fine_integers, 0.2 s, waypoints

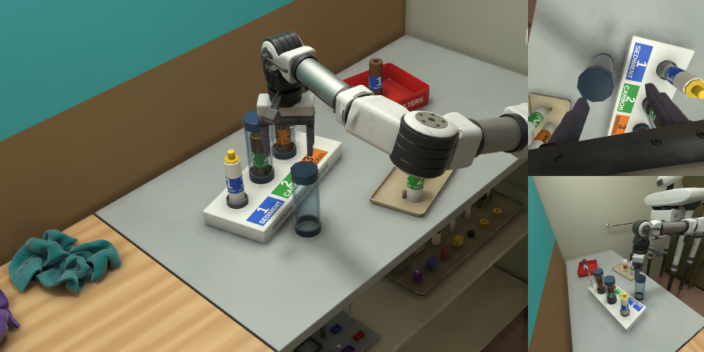R 672 294 1057, 2 1 -100, 77 64 2, 77. Base. Camera -278 1194 1949, 61 -53 -59, -70 -71 -8
67225,29404,105689,13245,28369,243,7729,0,0,0

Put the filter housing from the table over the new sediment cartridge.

64600,28091,105295,13265,28381,104,7729,-21,5,0
